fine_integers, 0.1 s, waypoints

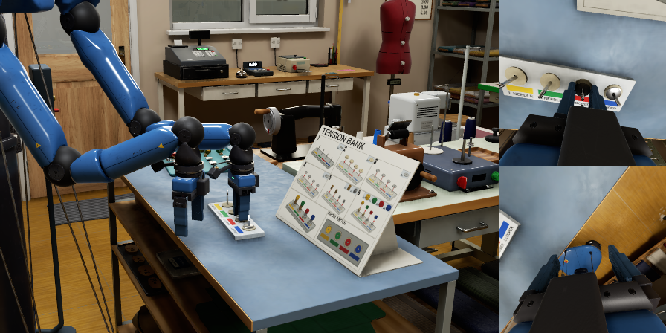R 556 -139 102, 0 0 -100, 0 -100 0, 94. L 608 117 37, 0 0 -100, 59 -81 0, 29. Base. Camera 1058 -1392 652, -26 92 -29, 96 27 1
55565,-13942,10218,31415,-1,-8,9400,60805,11733,3697,29840,9778,-46,2877,0,0,0

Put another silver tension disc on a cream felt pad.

55539,-13955,10249,31412,-8,-3,9400,60843,11729,3433,29844,9859,37,2289,0,4,-4
